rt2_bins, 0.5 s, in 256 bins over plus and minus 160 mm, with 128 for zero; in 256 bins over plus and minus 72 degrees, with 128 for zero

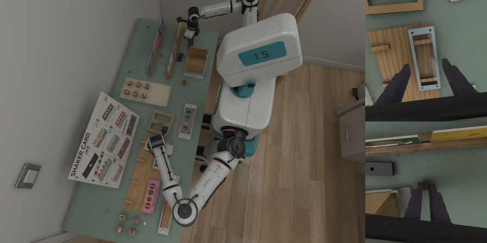R 378 -470 23, 0 0 -100, -18 -98 0, 14. L 356 290 54, 1 0 -100, -100 -6 -1, 70. Base. Camera 223 479 1191, 5 -33 -94, -97 -25 3

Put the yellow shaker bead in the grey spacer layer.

0 123 153 205 128 128 128 230 128 128 128 128 128 128 116 128 128 128
